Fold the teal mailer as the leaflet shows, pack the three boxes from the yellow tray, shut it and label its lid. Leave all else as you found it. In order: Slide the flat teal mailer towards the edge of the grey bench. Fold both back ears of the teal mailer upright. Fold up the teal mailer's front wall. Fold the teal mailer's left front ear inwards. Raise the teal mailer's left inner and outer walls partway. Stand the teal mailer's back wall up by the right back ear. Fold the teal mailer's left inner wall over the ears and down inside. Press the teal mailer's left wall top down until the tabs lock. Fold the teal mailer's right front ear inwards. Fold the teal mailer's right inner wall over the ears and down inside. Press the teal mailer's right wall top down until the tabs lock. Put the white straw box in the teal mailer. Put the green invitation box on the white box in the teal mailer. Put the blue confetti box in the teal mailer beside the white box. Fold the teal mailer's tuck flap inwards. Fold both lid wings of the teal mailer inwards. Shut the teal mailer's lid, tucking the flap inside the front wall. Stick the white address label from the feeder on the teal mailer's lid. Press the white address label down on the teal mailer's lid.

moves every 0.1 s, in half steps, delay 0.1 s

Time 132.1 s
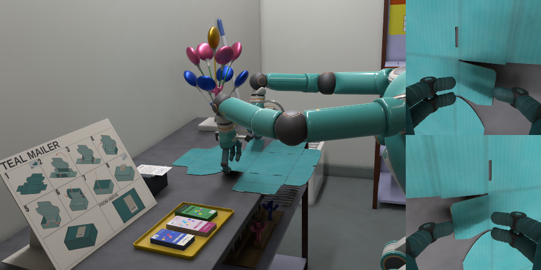C516 R541635699490597477463475411046t500467630i512530631m488530630e619589727 L514635630509597523463525410046t500533630i512470630m488470631e551585556

R482474457 L518474543
R481482454 L519480546501500498500
R483490455t500501501e478488476 L519488546
R483498455497500501500t500499501 L517496545503500499500t500500502
R484506457493500502500t500498502i500499500m500499500 L516506541507500498500t500501502i500501500m500501500
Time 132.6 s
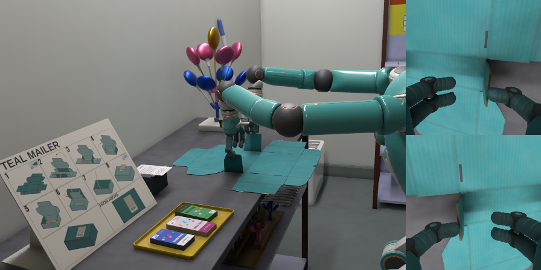C516 R537628688490597476463474411039t500474628i512530631m488530630e613586721 L518629641510597524463526411039t500526628i512470630m488470631e551583565

R486516464488500505500t500502501i500495499m500495499 L514516534512500495500t500498500i500505499m500505498
R488524471486500506500t500506498i500491497m500491497 L511524526514500494500t500494498i500509497m500509497
R491528476483500507500t500511496i500488496m500488496 L507526523517500493500t500489496i500512496m500513496e501522490
R492524479481500509500t500506498i500493498m500494498 L508524521521500492500t500494498i500507498m500507498
R493524481478500510500t500503500m500497500 L507524517524498491500t500497500i500503500m500504500
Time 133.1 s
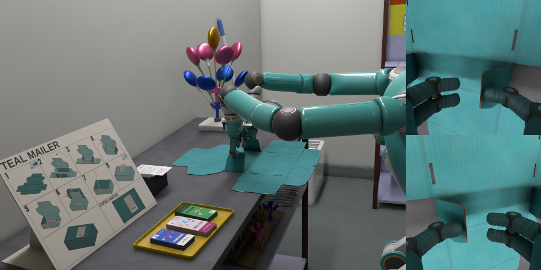C516 R533633680485592464465461415022t500482625i512521628m488521627e613592720 L521633649515592536465538415021t500518625i512479628m488480628e551589564

R495526484476500509500t500500502i500499501m500499501 L506528514524500491500t500500502i500501501m500501501
R493530487477500507500t500502501i500498501m500497501 L505528512522500490500t500498501i500502501m500502501
R495524490483500507500t500503500i500496500m500496500 L505524510517500493500t500497500i500504500m500504500
R497512495492500504500t500495503i500502502m500501502 L503512505t500506503i500499502m500498502
Rt500493504 Lt500508504
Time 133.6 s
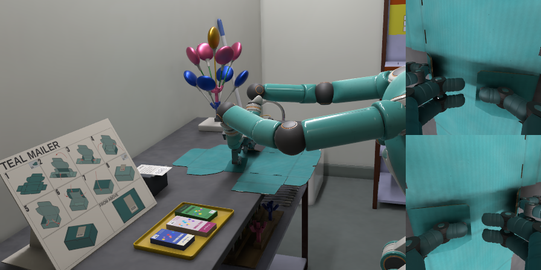C516 R531639676478583448469444423015t500485626i512517628m488517628e616601722 L523639653521583552469556423015t500515626i512483628m488483628e552597561

Rt500492504i500503502m500503502 Lt500509504i500497502
Rt500494503 Lt500506503
Lt500504502
hold
R502492501503500499500 L501494498500496500500t500501500
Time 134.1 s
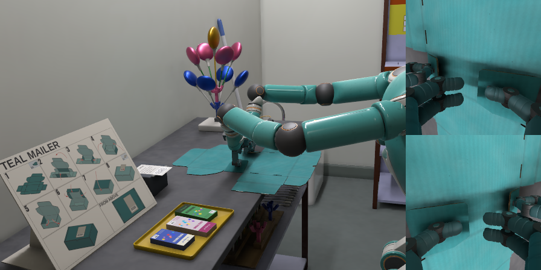C516 R531639676479583448469444423026t500476631i512520630m488520630e616601721 L523639653521583552469556423027t500524631i512480630m488480630e552597561

R508466502514500494500t500499500 L502470492498482499500
R514444502524500491500t500498499i500503500m500503500 L511448487498470499500t500501499i500498500m500498500
R526448498529500488500t500498499e485440495 L532442479496466499500
R536468492531500487500t500500499 L546454475496464499500t500499499
R542490486533500487500t500502499 L544476480496464501500
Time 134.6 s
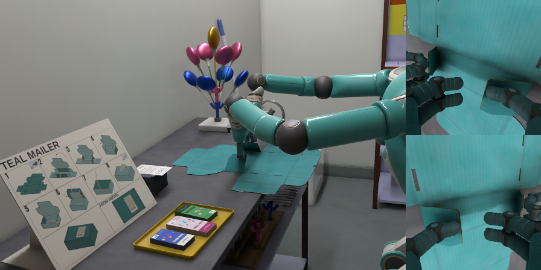C516 R536629676485592464465461415031t500474630i512522630m488522630e613589721 L528629650510584553487554417029t500525630i512479630m488479630e552590549

R548510481531500487500t500499499i500503500m500504500 L538498487494464498500t500500499i500497500m500498500e503478465
R551524478531500487500 L537504489494464498500e502480473
R551534478531500487500 L543506489496464499500i500498500
R549540478527500488500 L553508485496464499500
R540550481519500491500i500501500 L560512481496464499500t500502500i500498500m500497500
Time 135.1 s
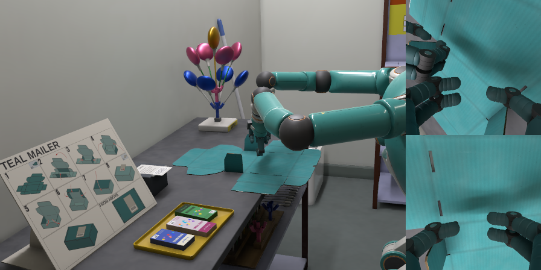C516 R550635671497600493462493408035t500474629i512525630m488526630e611587718 L539628646492586550516551415032t500525629i512476630m488477630e553586542

R524560489510500495500 L562512482496464499500
R512560495 L562514482494464498500
R504546499e504516501 L562514484494464498500
R500526500 L562512484496464499500t500502500i500498500m500498500
R499518502 L562512482496464499500
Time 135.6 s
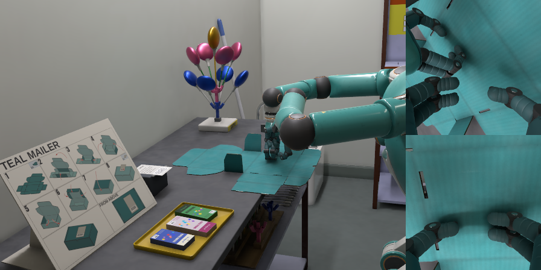C516 R554647669499600500462500408035t500473629i512525629m488525629e611592717 L556632640476588541544547423036t500527629i512474631m488474630e552587545

Rt500500501i500501502m500501502 L560514483494464498500
Rt500500502 L555514486494464498500
Ri500502503m500501503 L548512488496464499500t500503500i500497500m500497500
L539510489496464499500e498504558
Rt500500502i500502503m500502503 L537514491494466498500m500498500e500504559
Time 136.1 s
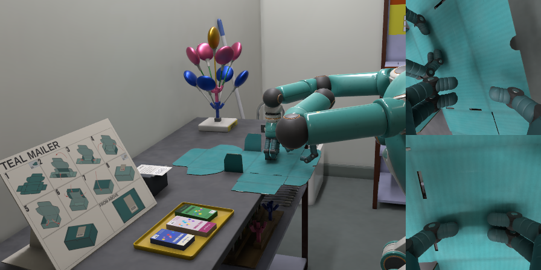C516 R554647669499600500462500408035t500473629i512525629m488525629e611592717 L571635635465590527567544441041t500530629i512472631m488471630e551589558

Rt500500502i500503503m500502503 L545526489496476499500e501504551
Rt500500502i500503503 L546542487498486499500e503504539
Rm500503503 L528558492e504520520
Rt500500502i500503503m500503503 L509558499e505532506
Ri500504503 L501534498
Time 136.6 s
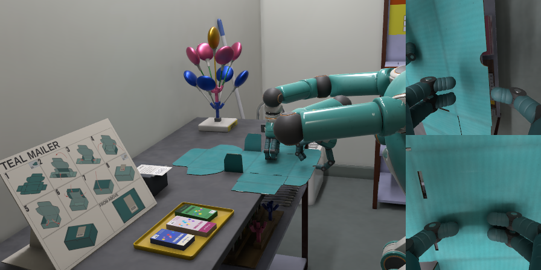C516 R554647669499600500462499408035t500473629i512525630m488525630e611591717 L581646632462590519576543451044t500531629i512470631m488470630e552594567

Ri500504504m500503504 L498510499
hold
Rt500500502
Ri500505503m500504503 L497500501
hold
Ri500505503 L497500503
Rt500499502i500505503m500504503 L495500503
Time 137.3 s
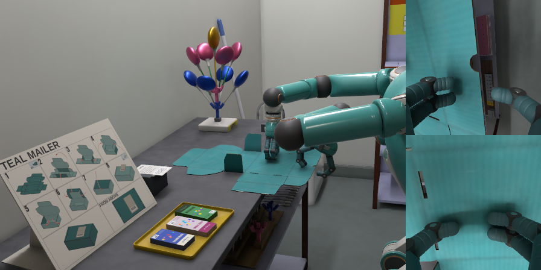C516 R554647669499600500462499408035t500473630i512525630m488525631e611591718 L581648632462590519576543451044t500531629i512470631m488470630e552595567

hold
Ri500506503m500505503
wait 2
L481502507
Rt500498501 L460502515499498497500
L462484515500502494500
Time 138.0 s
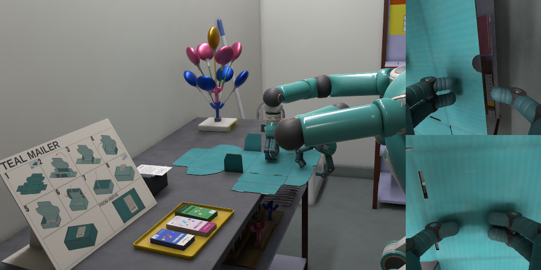C516 R554647669499600500462499408035t500474630i512526630m488526631e611591718 L578649634462591519576542451044t500531629i512470631m488470630e552594565

Ri500506503m500505503 L477462512501508490500
L482450509502512486500t500499500
L477448512503512484500
Ri500507503 L470450516506512487500t500496499
Rt500498501m500506503 L463454518507512490500t500495498e499470464
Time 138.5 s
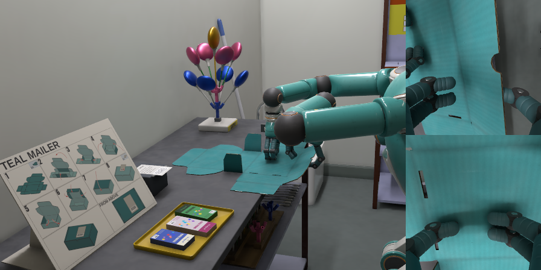C516 R554647669499600499462499408035t500473629i512526630m488526630e611591718 L572638637474594523576535446048t500535631i512470631m488470630e551587557

L454464519509510492500t500494498
Rt500497501 L449474522510508495500t500493497
Rt500497502i500506504 L447486521507502498500
L445496521504494501500t500493497
L447506521503490503500
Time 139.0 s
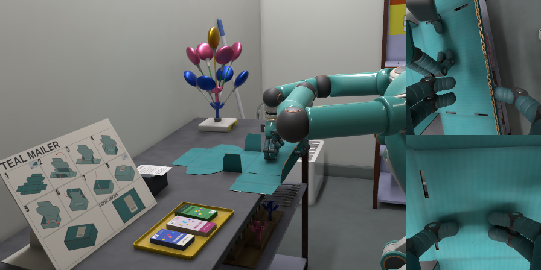C516 R554647669499600499462499408036t500473629i512527630m488526630e611591718 L560631642480593531575535444046t500533630i512470631m488470630e551584552

L448516519501490504500t500493498
L455522515501492504500
L467522511
Ri500505504 L481516507
L489508503t500497500
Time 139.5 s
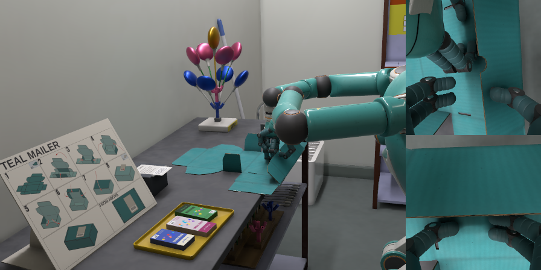C516 R554647669499600499461499408037t500473630i512527630m488527630e611591717 L550635645476592531577537449042t500529628i512470631m488470630e551587554

R504520499m500504503
Lt500498501
hold
Rt500497501i500504504 L516496495499504497500t500498501
L547484483499510496500t500499502e500484485
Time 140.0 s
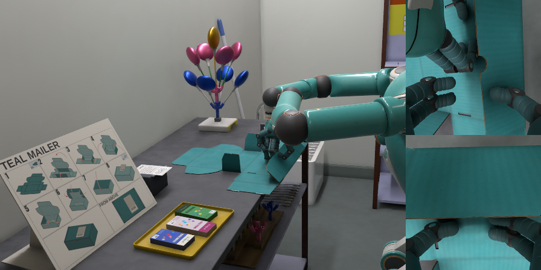C516 R554647669499600499461499408037t500473630i512527630m488526631e611591717 L551634645477592531577537448041t500528628i512470631m488470630e551586554

L571492468497510497500
L575510454492504500500t500501502
L549524438489508496500t500501501
L507528425487518489500t500502500
Rt500498501 L478530411486522485500t500502499
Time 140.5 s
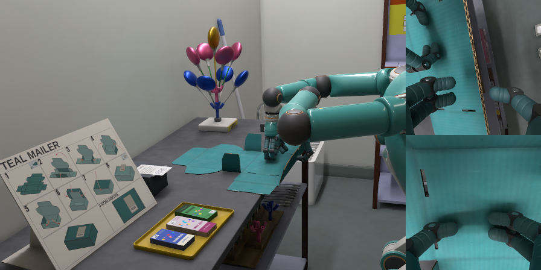C516 R554647669499600499461499408037t500472629i512526631m488526631e611591717 L565636631484595526572529438042t500529630i512470631m488470630e552585544

Rt500499501 L464528407488524486500
L464524415490522486500
Ri500504504 L470520428491518489500e526484437
L481512454494512492500
L491504482
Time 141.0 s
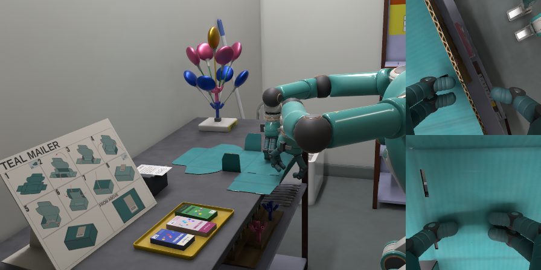C516 R554647669499600499461499408037t500472630i512526631m488526631e611591718 L557642610499598519562516424043t500531629i512470631m488470630e559582524

hold
Rt500500501
hold
L483494507499506502500
L459486516499514504500
Rm500504503 L449482524501522504500
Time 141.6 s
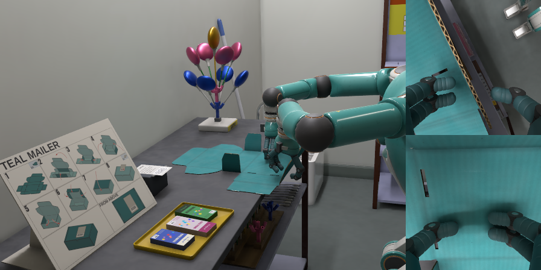C516 R554647669499600499461499408037t500472630i512527631m488526631e611591718 L553641611499598519558516420043t500531629i512470631m488470630e558582526

Rt500500501 L450482526501528504500
L458484533498530506500
L469488538498530506500
L480492542500532506500
L489494547500532506500
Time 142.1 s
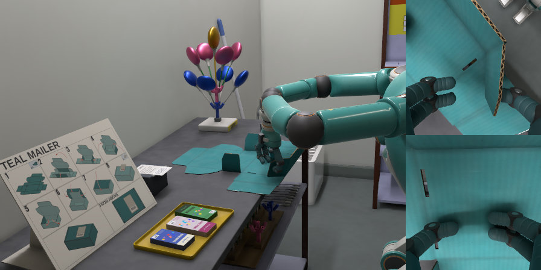C516 R554647669499600499461499408037t500472630i512527631m488526631e611591718 L543637620499598519532518407044t500532630i512470631m488470630e554583535

Ri500503503 L499496550500532508500
Rt500501501 L507498552500532508500
L515498551501532509500
L527500548503530511500e493496536
L531502541503528511500
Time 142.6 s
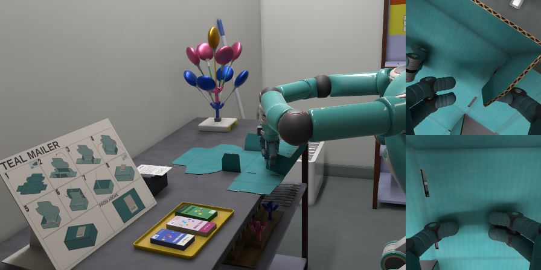C516 R554647669499600499461499408037t500473630i512527631m488526631e611591718 L547636634497598520502520402044t500532630i512470631m488470630e552583548

Rt500501500 L532502531501524509500
L521502519500514506500
Ri500502503 L508502507
Rm500503502 Lt500499500
hold
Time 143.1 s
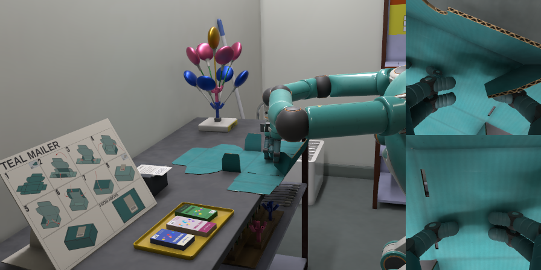C516 R554647669499600499461499408036t500473630i512527631m488526631e611591718 L551636638494598521489520403044t500531629i512470631m488470630e551583552

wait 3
L500504500
hold
hold
Rt500499500
Ri500502503
L494492498501502498500
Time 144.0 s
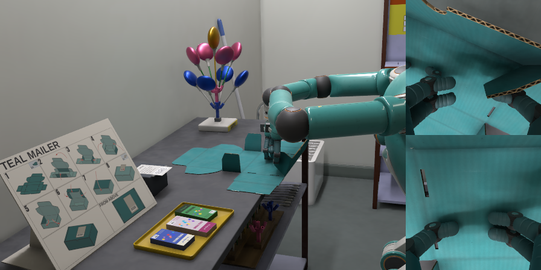C516 R554647669499600499461499408036t500473629i512526630m488526630e611592718 L552636638494598521489520403043t500531629i512470631m488470630e551584552

L479466493503506497500
Ri500502503 L466442483507508498500
Rt500500501 L461434463508510496500
L466440443508512494500
L476460423508514494500
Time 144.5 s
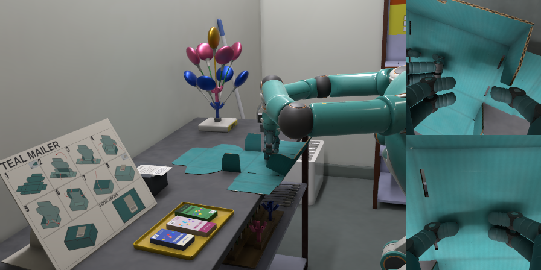C516 R554647669499600499461498408036t500473629i512526630m488526630e611592718 L544622630500596527482526405043t500531630i512470631m488470630e553578541

L487480408509516492500
L493492403511516493500e539490401
L495500404510514495500t500501500e546488406
L492516405508514494500e549492417
L488534412508514494500e550494428
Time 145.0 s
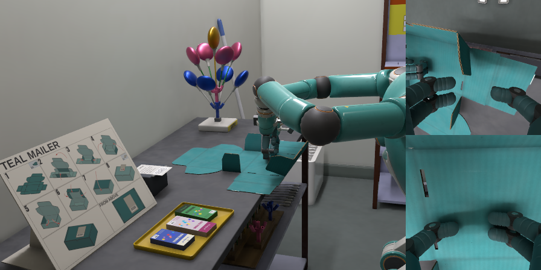C516 R554647669499600499461499408036t500473629i512526630m488526630e611592718 L542620604509593535470536412044t500531630i512470631m488470630e564576515

L484560426509514492500e540502446
Rm500503503 L483576442506512494500
L484588457506510495500
L486588471505508497500
L492580485
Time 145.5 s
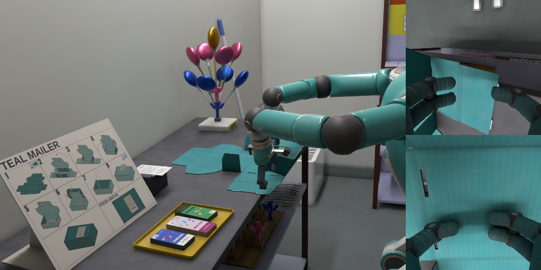C516 R554647669499600499461499408036t500473629i512526630m488526630e611592718 L538641589517590540463544418044t500531630i512470631m488470630e571580506

L497562495500502500500
L498532499
hold
Rm500504503
hold
hold
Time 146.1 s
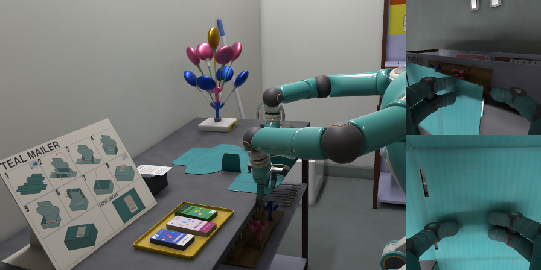C516 R554647669499600499461499408036t500473629i512526630m488526631e611592718 L538649589518590540463544418044t500531630i512470631m488470630e571583506

L509492526
L517480545
L513456538498500499500
L508432521
L507422519495500503500t500499500
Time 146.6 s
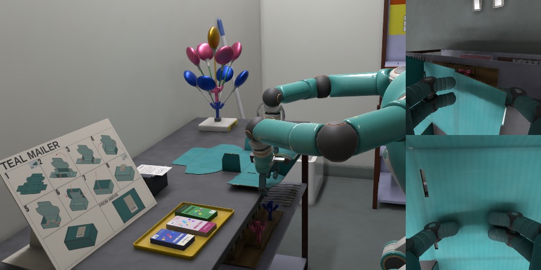C516 R554647669499600499461499408036t500473629i512526630m488526631e611592718 L541639596518590539463543418045t500532630i512470631m488470630e568582509

L510424528490500505500e485470522
L515430540487500507500
L519434548486500506500
L523444553486500504500
L525450560488500505500
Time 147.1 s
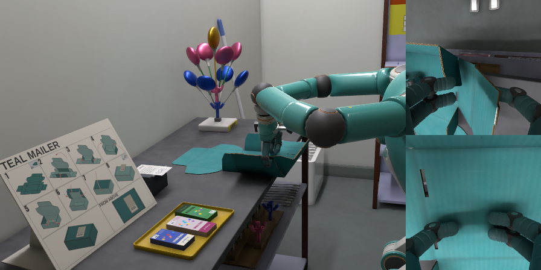C516 R554647669499600499461499408036t500473630i512526630m488526631e611591717 L546620606513595529461531414044t500532630i512470631m488470630e562576520

L528460565488500505500
L530468570488500505500
L531478575490500505500t500498499
L531488575491500503500e477482587
L528496565491500503500e483486572
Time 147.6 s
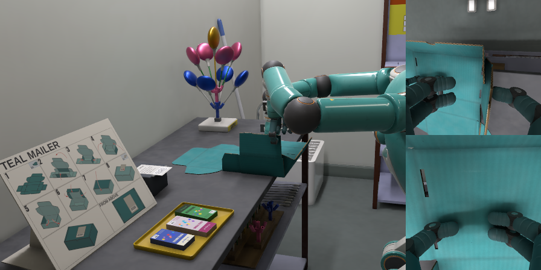C516 R554647669499600499461499408036t500473630i512526630m488526631e611591717 L554613625509598518460520411044t500531629i512470631m488470630e553573542

L522500551
L512502529497500501500
hold
hold
hold
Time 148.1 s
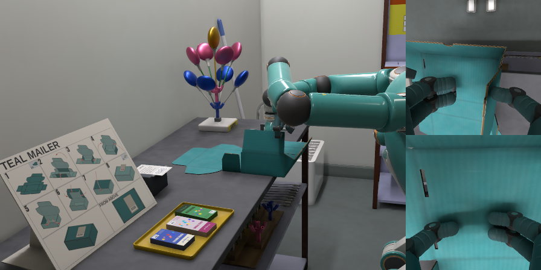C516 R554647669499600499461499408036t500473630i512526631m488526631e611592718 L557613632507599515460517410043t500531629i512470631m488470630e552572551

L486496472504500499500
Rm500505503 L470488442508500496500
L460478429
Rt500501500 L457468430
L459464443495500503500t500501500
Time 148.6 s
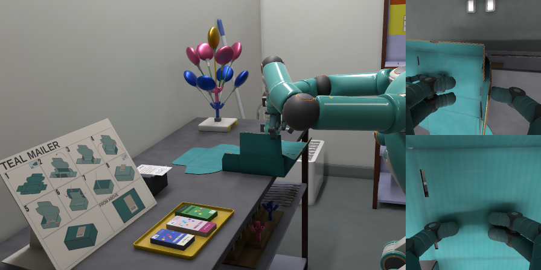C516 R554647669499600499461499408036t500473629i512526631m488526631e611592718 L550608618509598519460521411043t500530629i512470631m488470630e555571536

L464466461492500504500
L479478481
Rt500499500
L498500499498500499500
hold
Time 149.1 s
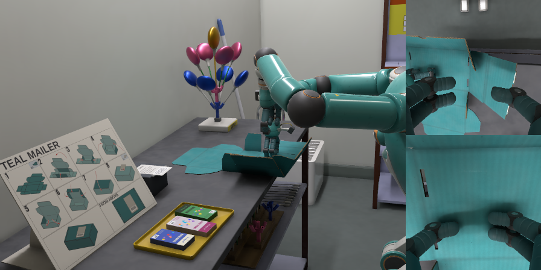C516 R554647669499600499461498408036t500473629i512526630m488526630e611592718 L545603612507599516459517410044t500531629i512470631m488470630e556569534

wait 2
R504520501503498497500 Lt500505506i500495505m500495505
Lt500514513i500481514m500481514
Rm500505503 Lt500534517i500466516m500466516
Lt500535511i500463510m500463510
Lt500526504m500475503
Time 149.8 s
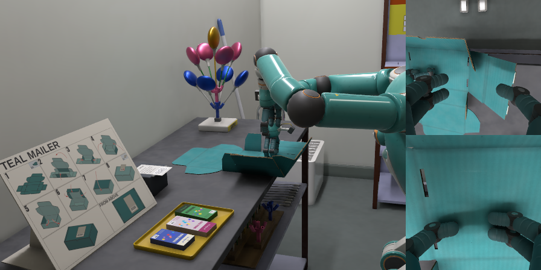C516 R554647669499600499462499408036t500473629i512526630m488526630e611592718 L545603612507599515459517410092t500554646i512444646m488445646e556569534

Lt500514499m500488500
Li500497500
Li500499500m500499500
R504514501 L498502508t500500499i500501500m500501500
R503486503495500496500t500500501 L497508535497500501500t500495501i500504501m500504501e490498532
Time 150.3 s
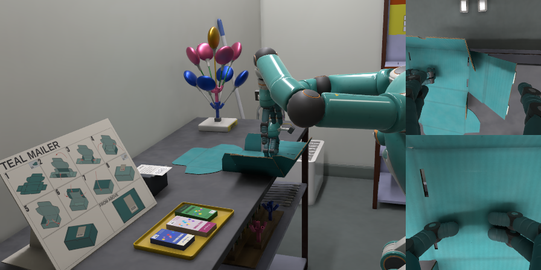C516 R554647669499600499462499408036t500473629i512526630m488526630e611592718 L545603613507599515459517410126t500574646i512426647m488426647e556569535

R498452508487500496500t500503501i500498502m500499502 L496514566495500503500t500497500i500503500m500503500e481496565
R485424522480502496500t500507498i500493497m500492497 L498516587492500504500t500493502i500505501m500505501
R476420536478502495500t500512495i500488494m500486494 L498518592491500503500t500483504i500513503m500513503
R462432555477504495500t500503500i500495499m500500499 L498520585492500506500t500498499i500503499m500503499
R452454571475504494500i500497501m500496501 L499526577492500506500t500494501i500505501m500505501
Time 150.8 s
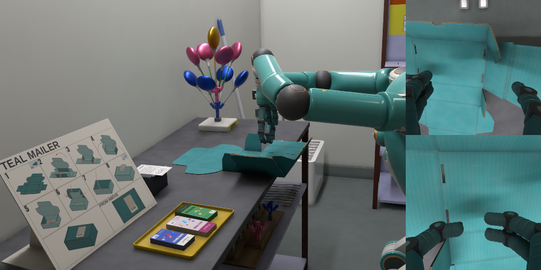C516 R549630676503598481460484410020t500482627i512519629m488520629e612586720 L544607634504600508459509409107t500561649i512437649m488437649e552569558

R451468577474504496500t500497503e491484489 L500536565492500504500t500507497i500497498m500496498
R451476575476504497500t500501501e484480478 L502550553492500504500t500499500i500501500m500501500
R462494561484502497500t500503498i500496498m500497498 L505568537492500504500t500503498i500498499m500498499
R474514544492500498500t500502500i500499500m500499500 L510586522492500504500t500496499i500502499m500502499
R484508524 L511588512494500505500m500502499
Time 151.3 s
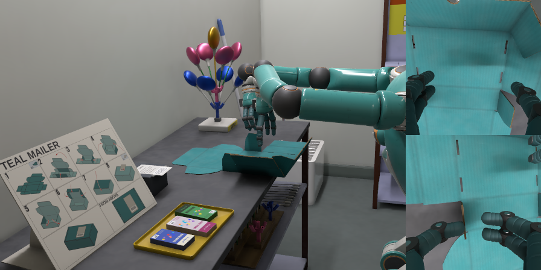C516 R538626694506593463457469415019t500481629i512517630m488518630e608583714 L545623647501600500459500409111t500564646i512436647m488436647e552575573

L510588507497500503500t500497499i500503499
L505584504497500501500t500499500i500501500e501536504
L502576501t500490501i500508501m500508501
L500556500t500501500i500501500m500502500
L501536498t500495501i500506501m500505501
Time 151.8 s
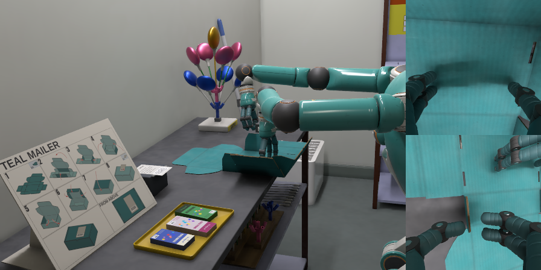C516 R537626695506593463457469415020t500481630i512517631m488518631e608582714 L546643649499600499459499409097t500556646i512442647m488442647e552584575

L499530496t500505499i500498500m500498500
R497504501 Li500497500m500498500
Lt500504499
Lt500504499
Lt500505499i500496500m500497499
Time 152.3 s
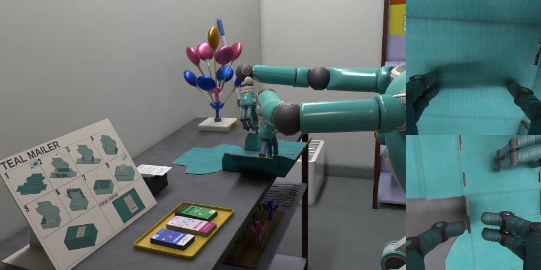C516 R538626694506593464457469415020t500481630i512517631m488518631e608583714 L546643648500600501459501409101t500559646i512442646m488441647e552585574

hold
R497502503 L501526498i500496500
R494502505 Lt500503500m500498500
Li500495500m500500501
hold
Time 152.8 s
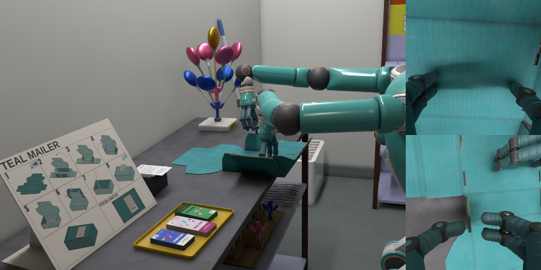C516 R537626695506593463457469415020t500481630i512517631m488518631e607582713 L546643649500600501459501409104t500561645i512442646m488438646e552585574

Lm500502500
Li500494501m500502500
R501512498t500500499i500499499m500499499
R502532492503502499500t500503498i500497498m500496498 Li500493501m500502501
R505546491505502497500t500501499i500499499m500499499 Lt500501500
R504542493t500504498i500496499m500496499 Li500493500
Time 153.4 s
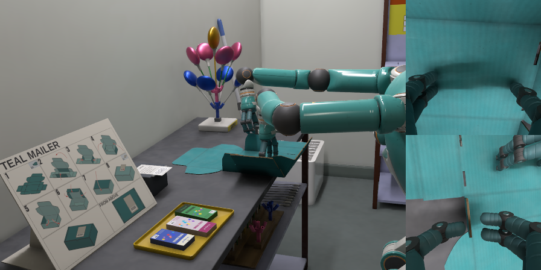C516 R538632693506594465456471415016t500483628i512516629m488516630e608586714 L546643648500600501459501409104t500562645i512441647m488440647e552585573

R502530494503500499500t500503501i500496501m500496501
R499514497503500499500t500503501 Lt500500501i500492500
R498506499503500499500t500503502i500496501m500496501
R497502501503500499500t500503501i500496501m500495501
R497502501503500499500t500504500i500495500m500495500
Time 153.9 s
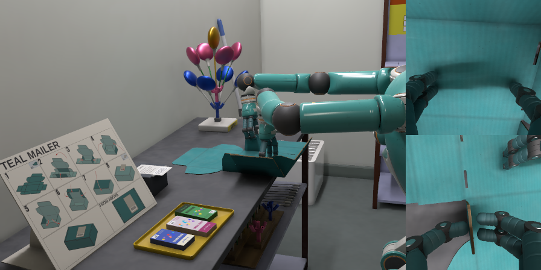C516 R539635692507594468456474414007t500487630i512511631m488511631e608588714 L546643648500600501459501409104t500562646i512441647m488440647e552585574

R496502499503500499500t500504500i500495500m500495500 Li500492499
R499500497507500504500t500504500i500495500m500495500
R506498495514500517500t500501499i500498499m500498499 Lt500500499i500491499
R512496495517500526500t500509493i500493495m500492494 Lm500500499
R515498492518500531500t500515488i500488491m500487490 Li500491499
